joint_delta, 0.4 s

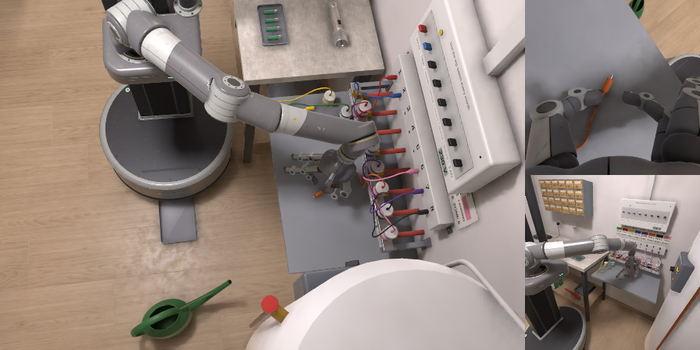R joints -34 77 56 56 138 -105 68, 514 528 39, 23 -30 -93, -66 -74 8, 30, tips 0 -28 158, 30 120 161, 0 25 160, -30 125 157. Torso joints 735. Base. Camera 955 191 1597, -30 9 -95, 11 99 6

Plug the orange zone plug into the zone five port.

R497527491474480522481499t500501500i500504496m500500500r500500500 B500500500
